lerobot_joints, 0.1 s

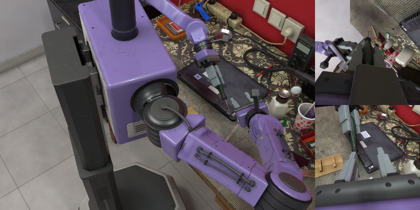R joints 96 65 51 123 2 -19 56, 410 -70 189, 17 90 -41, 97 -7 25, 42. L joints 53 65 97 125 102 32 -24, 381 40 174, 7 -87 -49, 72 38 -57, 23. Torso joints 786. Base. Camera -107 -685 1096, 21 59 -78, 94 -34 -1
{"right_j1.pos": 95.5, "right_j2.pos": 64.7, "right_j3.pos": 51.2, "right_j4.pos": 123.1, "right_j5.pos": 1.9, "right_j6.pos": -18.6, "right_j7.pos": 56.0, "right_grip.pos": 44, "left_j1.pos": 53.1, "left_j2.pos": 64.5, "left_j3.pos": 97.1, "left_j4.pos": 124.6, "left_j5.pos": 102.2, "left_j6.pos": 31.9, "left_j7.pos": -23.9, "left_grip.pos": 25, "t1.pos": 785.8, "forward.pos": 0.0, "left.pos": 0.0, "turn_left.pos": 0.0}

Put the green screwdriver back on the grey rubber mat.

{"right_j1.pos": 79.9, "right_j2.pos": 65.7, "right_j3.pos": 63.5, "right_j4.pos": 128.7, "right_j5.pos": 2.4, "right_j6.pos": -12.7, "right_j7.pos": 40.5, "right_grip.pos": 44, "left_j1.pos": 38.0, "left_j2.pos": 64.1, "left_j3.pos": 105.2, "left_j4.pos": 120.6, "left_j5.pos": 125.2, "left_j6.pos": 28.7, "left_j7.pos": -26.0, "left_grip.pos": 0, "t1.pos": 786.2, "forward.pos": 0.1, "left.pos": 0.0, "turn_left.pos": 0.0}
